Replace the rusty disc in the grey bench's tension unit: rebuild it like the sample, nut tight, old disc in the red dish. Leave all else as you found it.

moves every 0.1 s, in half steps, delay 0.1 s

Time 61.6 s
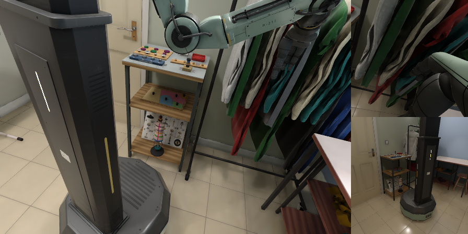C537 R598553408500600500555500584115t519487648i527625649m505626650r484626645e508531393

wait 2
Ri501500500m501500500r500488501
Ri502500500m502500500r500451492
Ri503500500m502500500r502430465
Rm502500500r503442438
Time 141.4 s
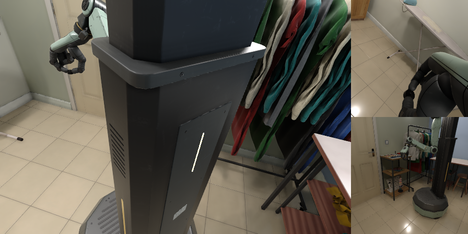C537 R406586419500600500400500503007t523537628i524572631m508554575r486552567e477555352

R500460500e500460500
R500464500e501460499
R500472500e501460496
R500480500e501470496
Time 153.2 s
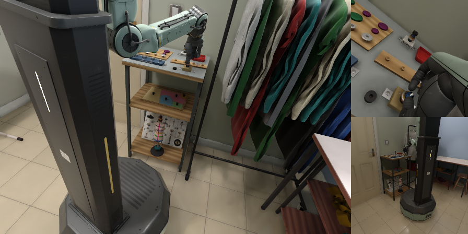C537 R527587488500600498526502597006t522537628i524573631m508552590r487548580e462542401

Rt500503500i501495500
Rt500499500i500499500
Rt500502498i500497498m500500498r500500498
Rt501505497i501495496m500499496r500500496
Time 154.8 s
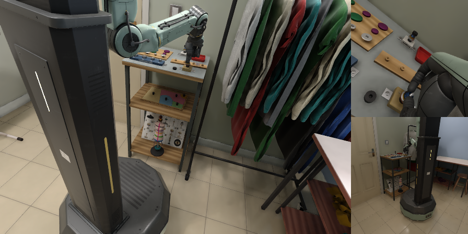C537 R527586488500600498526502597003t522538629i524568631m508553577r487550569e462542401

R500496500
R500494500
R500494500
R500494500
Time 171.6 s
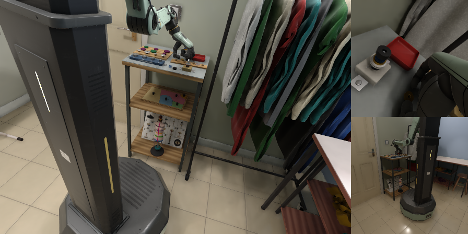C537 R522597524498600500599502486018t522530629i523581631m508553587r487548577e471534440

hold
R500492500t500497500i499503500
R500480500
R500462500
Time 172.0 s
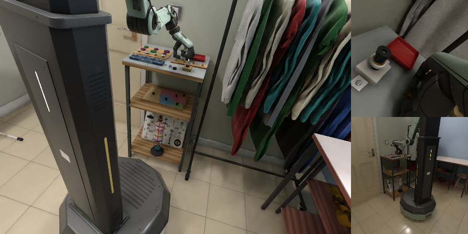C537 R522596524498600500599502486018t522531629i523582631m508553589r487548580e471534440

R501446499
R503432491500496500500
R501428482500488500500
R504448467500478500500
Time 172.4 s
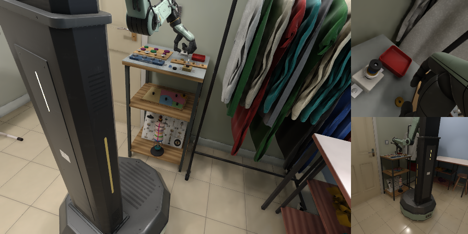C537 R522585523499600501599501487021t522529629i522584631m508553589r487548580e471534439

R507472453500470500500
R509490445499466499500
R508498446499466499500
R509502448500466500500
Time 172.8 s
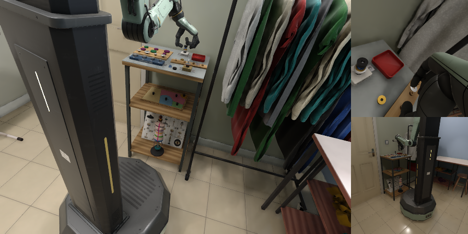C537 R523577514499600500600501509021t522529629i522584631m508553589r487548580e470539426

R508502449500466500500
R506500448500466500500
R508500446501466499500
R508500446501466499500
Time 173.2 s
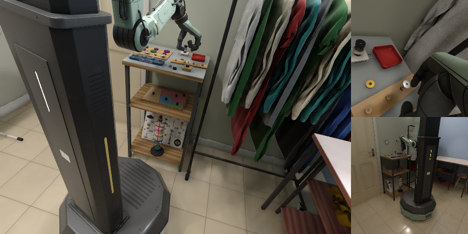C537 R525577502499600500594501535021t522529629i522584631m508553589r487548580e466542411

R506504448500466500500
R507516453499470499500
R505532460500476497500
R503544477501486499500
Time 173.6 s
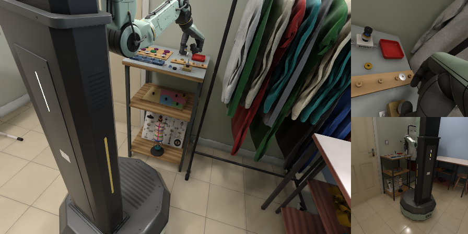C537 R527579491500600500582500557021t522529629i522584631m508553589r487548580e461542399

R500546492500494500500
R501536499
R500524500
hold
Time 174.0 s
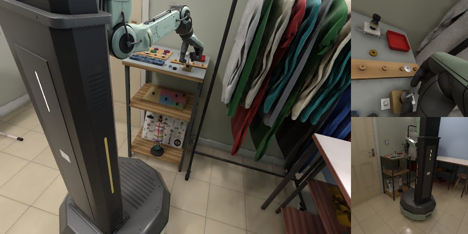C537 R527588487500600500578500563021t522529629i522584631m508553589r487548580e458542395

hold
R500500500
hold
Rt500502500i500498500
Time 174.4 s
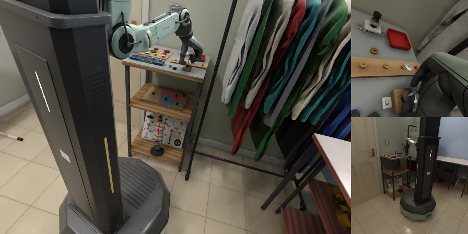C537 R527589487500600500578500563021t522529629i522584631m508553589r487548580e458542395

Rt501505500i501495500
Ri501495500
Rt500503500i501495500
Ri501495500
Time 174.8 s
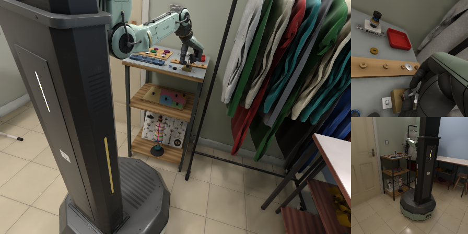C537 R527589487500600500578500563014t523533629i523579631m508553589r487548580e458542395

Rt499501500i500495500
Rt500502500i500495500
Rt500504500i500495500
Rt500500499i500499499
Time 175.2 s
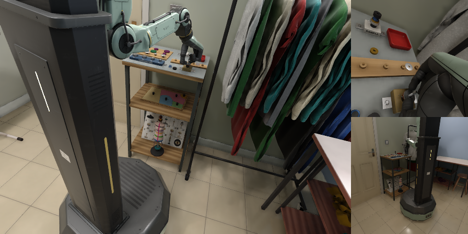C537 R527589488500600500578500563010t522534629i524574631m508553589r487548580e458542395

Rt500502498i500497498m500500499r500500499
Rt501503498i501496498m500500497r500500497
Rm500500496r500500496
Rt500503498m500500496r500500496
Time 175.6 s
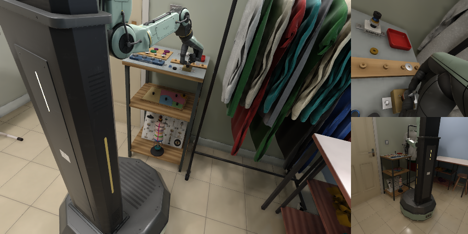C537 R527589488500600500578500563010t523535629i524574631m508553587r487548578e458542395

Rm500500496r500500497
Rm500500496r500501497
R500500500
R500498500m500500498r500501498
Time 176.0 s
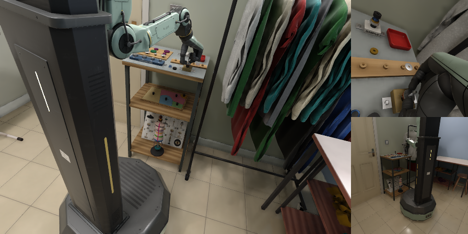C537 R527589487500600500578500563009t523535629i524574631m508553582r487549573e458542395

R500496500
R500492500
R501490501
hold
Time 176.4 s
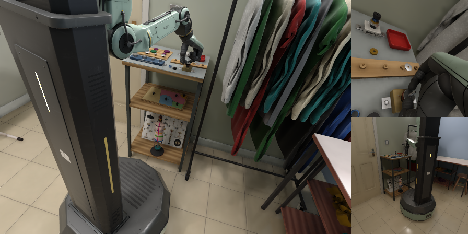C537 R527588487500600500578500563009t523536629i524574631m508553581r487550572e458542395

R500498500
hold
hold
R500492500
R500484500
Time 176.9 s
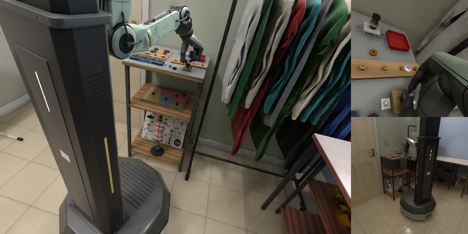C537 R527587487500600500578500563009t523536629i524574631m508553581r487550572e458542395

R500476500
R499470501t499502499i501494497
R497464506500496500500
R496464513500490500500
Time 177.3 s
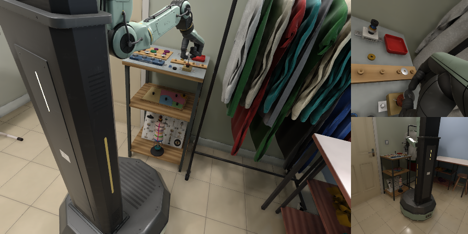C537 R527581488500600500577500563009t523535629i524574631m508553581r487550572e458542396

R489476528500480500500m500500499r500500499
R482492544499468501500i501495497r500501499
R479500550499464501500
R481500551501464501500m500500499r500501499
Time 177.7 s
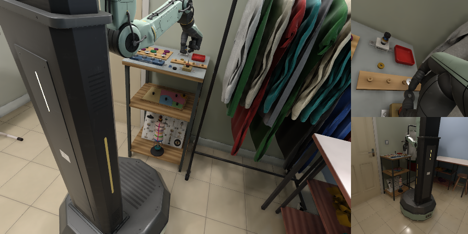C537 R524577495500600499564500576009t522535629i524574631m508553580r487550571e461542400

R479500550501464501500r500500499
R479504550501464501500
R479518547501466501500m500500501r500499501
R482536541500470500500
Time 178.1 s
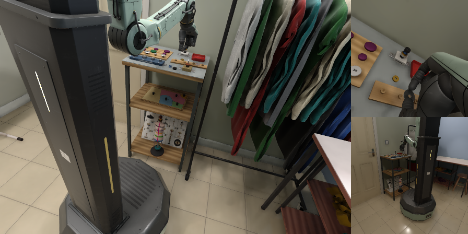C537 R519578506500600500541500591009t522535629i524574631m508553579r487551570e466542406

R490552527500480500500m500500502r500500502
R496562510
R500554500503500500500r500500501
R500540497503500500500m500500501
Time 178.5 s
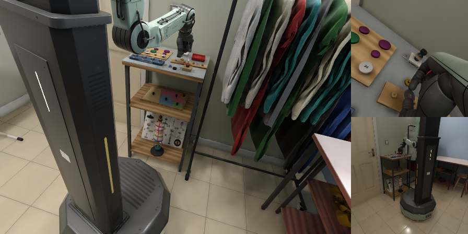C537 R517590511500600499529501596009t522535629i524574631m508553581r487550572e467542409

R500526497
R501516499t500502499i501496498
R500508500t500501500i500499500
Rt500499500i500501500m500500499
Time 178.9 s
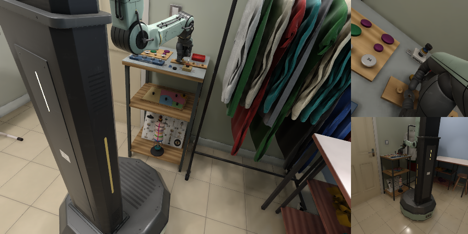C537 R517595511500600500529500596009t522535629i524574631m508553582r487550572e467542408

hold
Rt500499500i500502500
Rt500498500
Rt500496500i499503500
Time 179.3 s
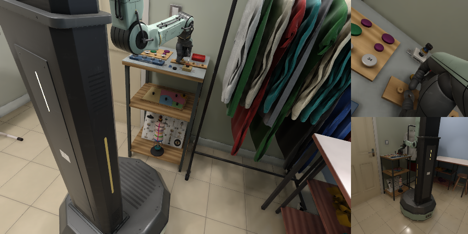C537 R517595511500600500529500596011t522534629i524576631m508553581r487550572e467542408

Rt500493501i499507500m500500503r500499502
Rt500495500i499507500m500500505r500499505
Rt500498499m500500506r500499505
Rt500501499i500502499m500500505r500499504
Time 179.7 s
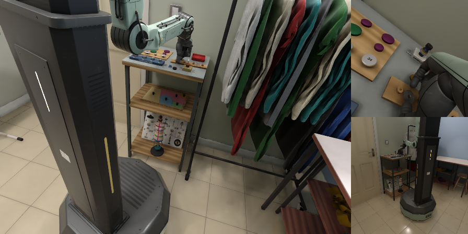C537 R517595511500600500529500596021t522528629i523583631m508553585r487549576e467542408

Rr500500503
Rm500500502r500500502
hold
hold
R500492500
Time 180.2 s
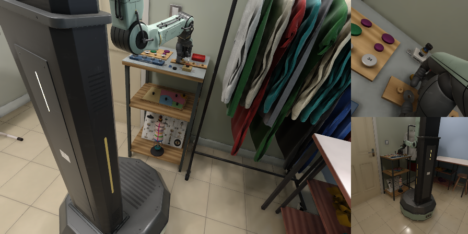C537 R517595511500600500529500596021t522529629i523584630m508553589r487549580e467542408

R500480500t500499500
R500460500
R503444497
R510434479500506500500
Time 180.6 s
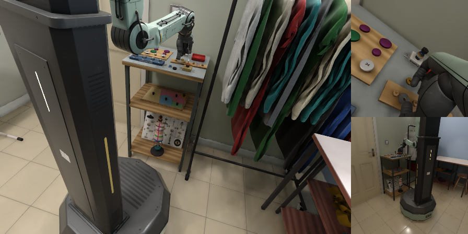C537 R517588511500600500529500596022t522528629i523584630m508553589r487549580e467542408

R518434456500510500500
R527458432499516501500
R536488415499520501500
R533516418497520500500
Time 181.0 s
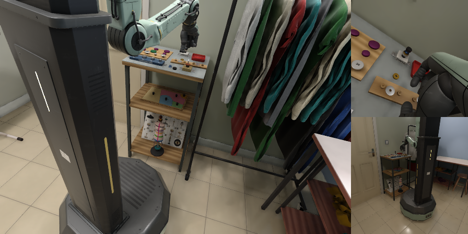C537 R521577502500600501537499593022t522528629i523584630m508553589r487549580e465542405

R528536435499516499500
R517550463
R504552487499504499500
R501540499
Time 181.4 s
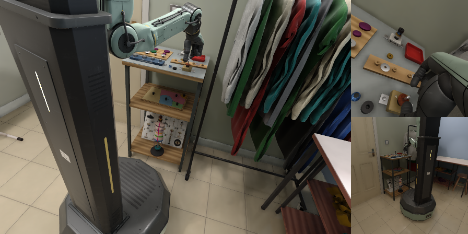C537 R527585488500600500547500588022t522528629i523584630m508553589r487549580e459542398

R500524500500500500500
R500510500
hold
hold
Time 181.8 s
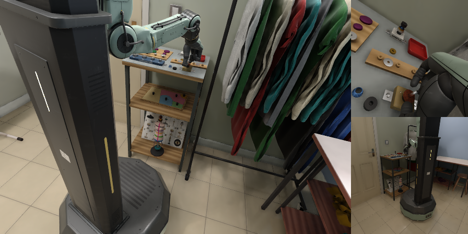C537 R527590488500600500547500588022t522528629i523584630m508553589r487549580e458542397

Rt500503500i500497500
Rt500505500i500495500
hold
Rt500503500i500496500
Rt500502500i500496500
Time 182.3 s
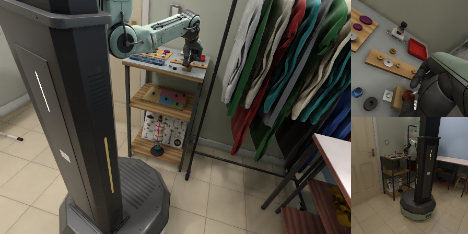C537 R527590488500600500547500588016t522532629i523580630m508553589r487549580e458542397

Rt500502500i501496500
Rt500503500i501496500
Rt500503500i501496500
Rt500499500i500499501
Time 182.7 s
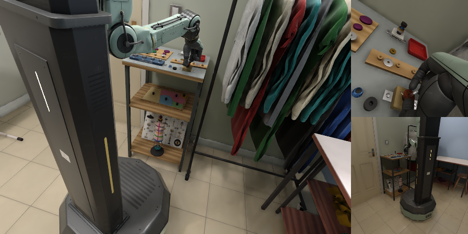C537 R527590488500600500547500588010t522534629i524575630m508553589r487549580e458542397

Rt500502499i500498499r500500499
Rt500505497i500496497m500500496r500500497
Rt501507497i501494497r500500496
Ri501493497m500500496r500500496
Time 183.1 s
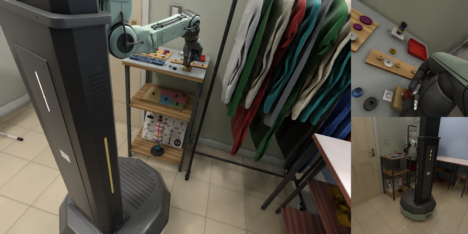C537 R527590488500600500547500588010t522535629i524575631m508553588r487549578e458542397

Rm500500496r500500497
Rm500500496r500500497
Rm500500496r500500497
Rm500500496r500501497
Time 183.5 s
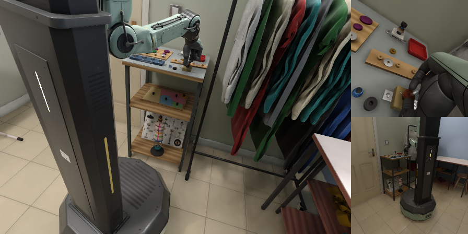C537 R527590488500600500547500588010t523535629i524575631m508553582r487549574e458542397

Rm500500496r500501497
R500496500
R500492500t500506497m500501497r500501497
R500492500
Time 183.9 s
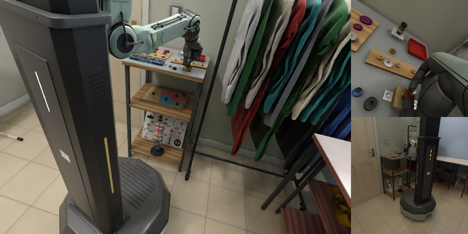C537 R527590488500600500547500588010t523535629i524575631m508553578r487550570e458542397

R500494500
R500496500r500501499
hold
hold
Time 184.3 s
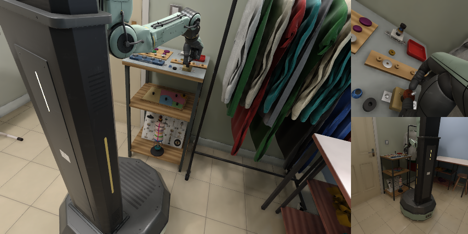C537 R527588488500600500547500588010t523535629i524575631m508554576r487551568e458542397

R500492500
R500484500
R500476500
R500470500
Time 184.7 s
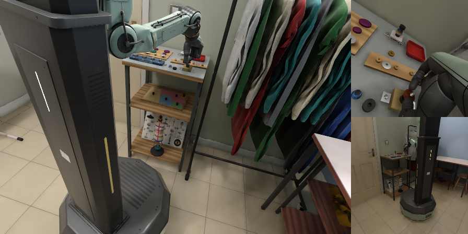C537 R527586488500600500547500588010t523535629i524575631m508554576r487551567e459542397

R501466501
R503464506499502501500
R510474530496510504500
R520486556492516509500
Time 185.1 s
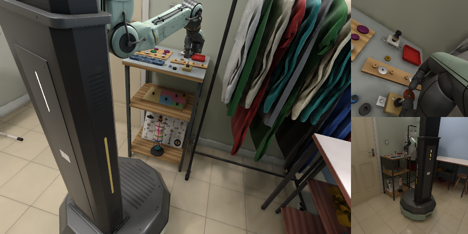C537 R527579488500600500548500588010t523535629i524575631m508554576r487551567e460542399

R529494576487522510500
R534498586486528511500
R532500590489530511500
R532498590489528511500
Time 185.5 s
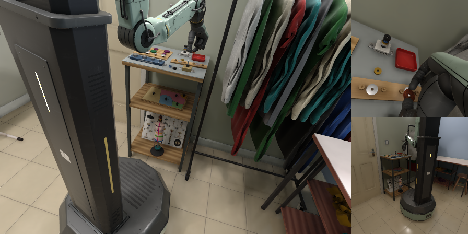C537 R533577503492599492561511578010t523535629i524575631m508554576r487551567e473541415

R534498589489528511500
R535500587489528511500
R532506579489526509500
R526512570490522507500
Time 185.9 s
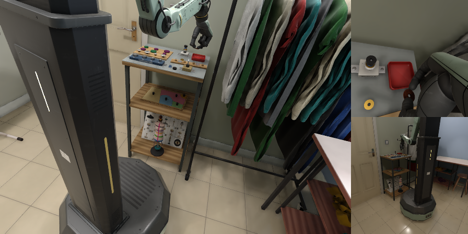C537 R539578523479597486575525561010t523535629i524575631m508554576r487551567e486532438

R516526546496514504500
R509542520500506500500
R503544503
R500530500
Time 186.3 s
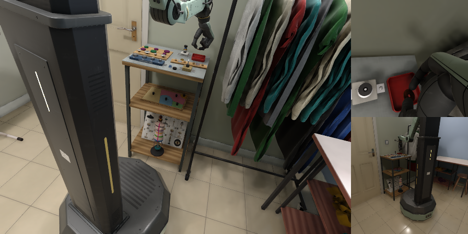C537 R543583534474595483581531550010t523535629i524575631m508554576r487551567e492524451

R499516499
R499506499500500500500
hold
hold
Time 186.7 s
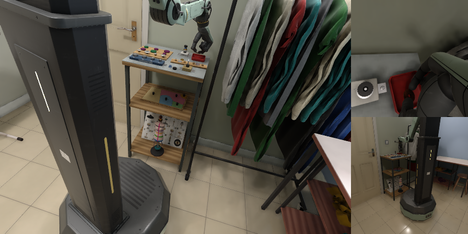C537 R543587534474595483581531550010t523535629i524575631m508554576r487551567e492524451

hold
hold
R501500499
hold
hold
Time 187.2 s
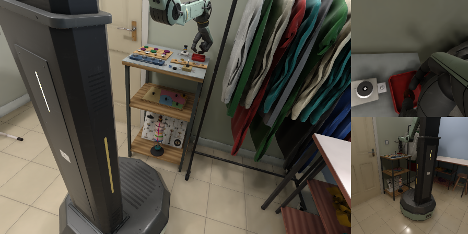C537 R543587534474595483581531550010t523535629i524575631m508554576r487551567e492524450

R501504496
R503512491
R501522493
R500530497t499506497i502492496
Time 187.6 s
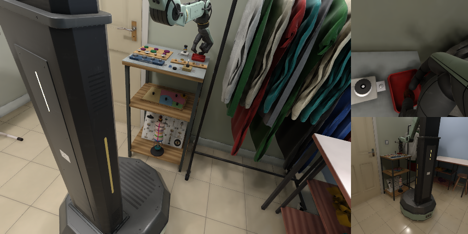C537 R544589532474595483581531550010t523535629i524575631m508554576r487551567e492525450

R500526500
R499516501t499504498i501494497
R500508500t501501499i500498499
Rt501500500i499500500
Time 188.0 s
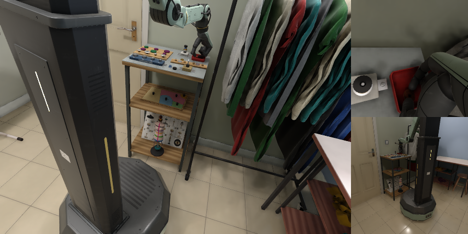C537 R544594533474595483581531550010t522535629i524575631m508554576r487551567e492525450

R500500500t501499500i500501500
Rt500498500
Rt500498500i500502500m500500501r500500501
Rt500496500i499506500m500499506r500498506
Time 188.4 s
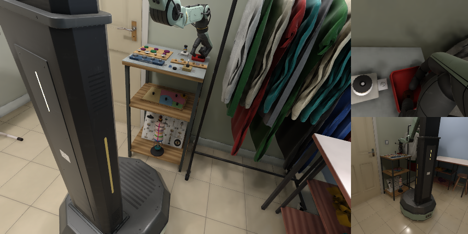C537 R544594532474595483581531550012t522534629i524576631m508554576r487551567e492525450

Rt500497500m500498509
Rt500499500m500498509r500499507
Rm500500506r500499506
hold
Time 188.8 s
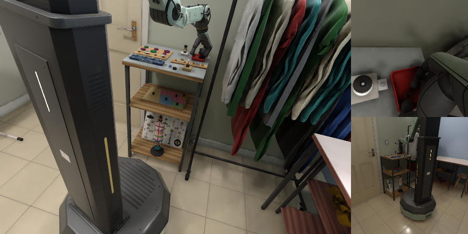C537 R544594532474595483581531550017t522531629i523581631m508551586r487549575e492525450

hold
R500492500
R500482500t500499500i500502500
R500470500t500497500m500500501r500500501
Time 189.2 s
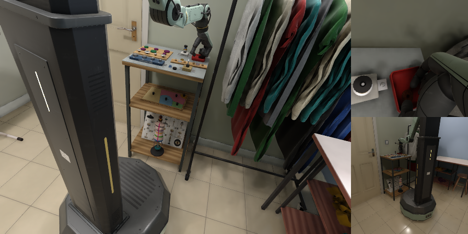C537 R544593533474595483581531550017t522531629i523582631m508552587r487548578e492525450

R500462497500498500500i500502500m500500502
R498466487504488499500t500499500r500500501
R498474479507476496500r500500501
R498486473508470494500
